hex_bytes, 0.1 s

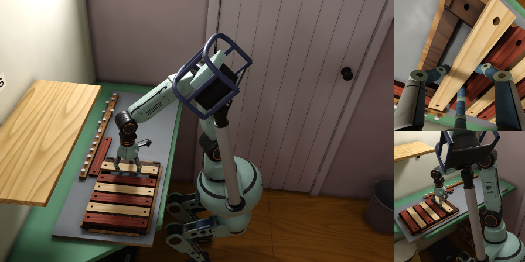R -211 1195 1122, 0 100 0, -7 0 -100, 54, tips 0 -28 147, 31 22 148, -31 22 148. Base. Camera 1262, 4 65 76, 100 -6 0

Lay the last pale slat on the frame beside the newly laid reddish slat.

8007FF81C7F87F47FFBA4800800800800800800800800800800800800
